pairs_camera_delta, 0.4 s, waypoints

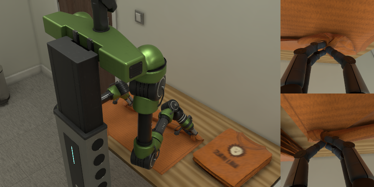R 287 218 1911, 37 51 78, -68 -42 60, 0, tips 0 -12 144, 12 1 145, -12 1 146. L -67 54 2110, 37 51 78, -68 -42 60, 0, tips 0 4 145, 12 -12 145, -12 -9 147. Base. Camera 2109, 0 -82 -58

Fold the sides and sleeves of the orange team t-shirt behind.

R: position x=+4 y=+0 z=+4 thumb thumb_x=+0 thumb_y=+26 thumb_z=-15 index index_x=+0 index_y=-17 index_z=-10 middle middle_x=+0 middle_y=-22 middle_z=-13 | L: position x=+5 y=+0 z=+6 thumb thumb_x=+0 thumb_y=-29 thumb_z=-19 index index_x=+0 index_y=+20 index_z=-10 middle middle_x=+0 middle_y=+25 middle_z=-13 | base forward=+0 left=+0 turn_left=+0.0
